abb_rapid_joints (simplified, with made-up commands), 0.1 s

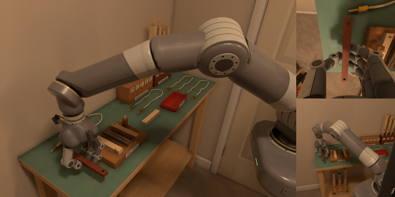R joints -33 53 -29 70 1 76 90, 705 182 64, -3 -5 -100, -30 -95 6, 14, tips 0 -20 175, 30 17 177, 0 17 177, -30 17 177. Torso joints 703. Camera 379 656 626, 21 -84 -50, -96 -27 5
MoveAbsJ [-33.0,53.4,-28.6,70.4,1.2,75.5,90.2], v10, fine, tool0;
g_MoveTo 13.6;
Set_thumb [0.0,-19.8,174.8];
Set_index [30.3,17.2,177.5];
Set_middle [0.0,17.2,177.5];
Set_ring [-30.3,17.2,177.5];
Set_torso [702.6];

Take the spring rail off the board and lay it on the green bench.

MoveAbsJ [-32.8,54.6,-28.0,71.4,2.8,72.4,90.6], v200, fine, tool0;
g_MoveTo 0.0;
Set_thumb [0.0,8.0,160.9];
Set_index [30.3,3.1,171.3];
Set_middle [0.0,3.1,171.3];
Set_ring [-30.3,3.1,171.3];
